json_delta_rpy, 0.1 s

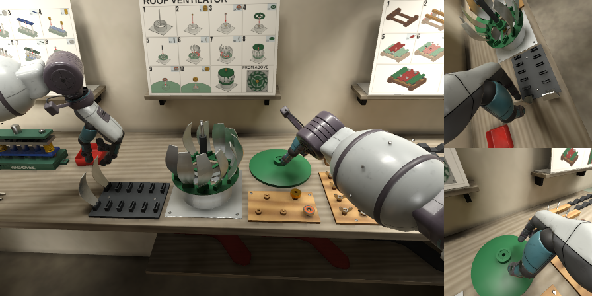R 940 -153 69, 22 49 -84, 91 -41 0, 38, tips 21 18 153, 22 98 154, 8 54 93. L 651 345 112, -16 43 -89, -54 72 44, 6, tips 21 -39 153, 24 -77 155, 9 -54 93. Base. Camera 196 -264 574, 75 36 -55, 41 -91 -3

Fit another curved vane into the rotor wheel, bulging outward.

{"left": {"grip": 0.01, "thumb": {"thumb_x": 0.1, "thumb_y": -2.9, "thumb_z": 0.0}, "index": {"index_x": 0.0, "index_y": 3.0, "index_z": 0.0}}}
